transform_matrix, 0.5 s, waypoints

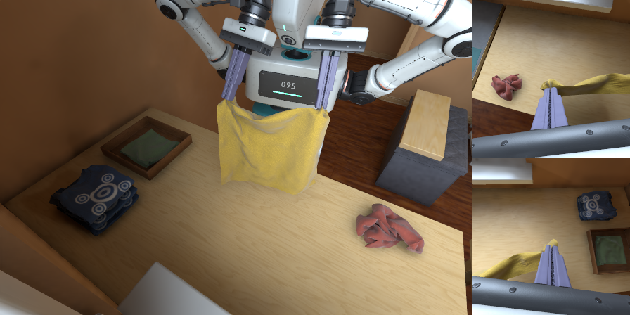R 390 -119 362, 43 -19 -88, -40 -92 0, 2. L 351 109 362, 41 7 -91, 17 -98 0, 2. Base. Camera 905 86 690, -66 -24 -71, -34 94 0
right matrix: 0.810 -0.397 0.432 0.390 -0.349 -0.918 -0.190 -0.119 0.472 0.003 -0.882 0.362; gripper: 0.002
left matrix: 0.894 0.174 0.413 0.351 0.158 -0.985 0.073 0.109 0.419 0.000 -0.908 0.362; gripper: 0.002
base: 0.000 0.000 0.000

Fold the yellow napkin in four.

right matrix: 0.809 -0.398 0.432 0.389 -0.350 -0.917 -0.190 -0.120 0.472 0.003 -0.882 0.362; gripper: 0.001
left matrix: 0.894 0.173 0.414 0.351 0.157 -0.985 0.073 0.109 0.420 0.000 -0.907 0.362; gripper: 0.000
base: 0.000 0.000 -0.265
